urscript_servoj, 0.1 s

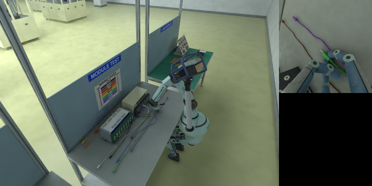R joints -38 16 124 -41 64 -24, 293 89 20, 1 -60 -80, -3 80 -60, 26, tips 0 28 103, 15 8 146, -15 9 147. Torso joints 130. Base. Camera -255 1433 1350, 41 -68 -61, -86 -50 -1
servoj([-0.6599, 0.2786, 2.1585, -0.7081, 1.1133, -0.4151])
rq_move(209)
set_thumb([0.000, 0.028, 0.103])
set_index([0.015, 0.008, 0.146])
set_middle([-0.015, 0.009, 0.147])
set_torso([0.130])
set_base([0.000, 0.000, 0.0000])

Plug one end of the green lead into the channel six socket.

servoj([-0.6598, 0.2783, 2.1593, -0.7093, 1.1114, -0.4140])
rq_move(208)
set_index([0.016, 0.008, 0.147])
